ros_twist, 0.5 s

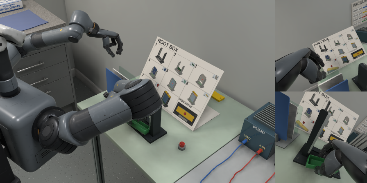R 460 -206 52, 13 12 -98, 91 -40 7, 33, tips 17 20 124, 25 66 124, 6 72 126, -14 43 57. L 578 -3 273, 3 -31 -95, -96 26 -12, 15, tips 17 -31 123, 25 -63 124, 6 -62 124, -13 -40 67. Base. Camera -315 -785 943, 64 47 -60, 59 -81 0

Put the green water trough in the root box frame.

right_twist: {linear: {x: 0.028, y: -0.005, z: 0.001}, angular: {x: 0.02, y: -0.03, z: -0.19}}
right_gripper: {position: 0.018}
right_thumb: {thumb_x: 0.000, thumb_y: 0.000, thumb_z: 0.000}
right_index: {index_x: 0.000, index_y: 0.000, index_z: 0.000}
right_middle: {middle_x: 0.000, middle_y: 0.000, middle_z: 0.000}
right_ring: {ring_x: 0.000, ring_y: 0.000, ring_z: 0.000}
left_twist: {linear: {x: 0.000, y: 0.000, z: 0.000}, angular: {x: 0.00, y: 0.00, z: 0.00}}
left_gripper: {position: 0.015}
left_thumb: {thumb_x: 0.000, thumb_y: 0.000, thumb_z: 0.000}
left_index: {index_x: 0.000, index_y: 0.000, index_z: 0.000}
left_middle: {middle_x: 0.000, middle_y: 0.000, middle_z: 0.000}
left_ring: {ring_x: 0.000, ring_y: 0.000, ring_z: 0.000}
cmd_vel: {linear: {x: 0.000, y: 0.000}, angular: {z: 0.000}}
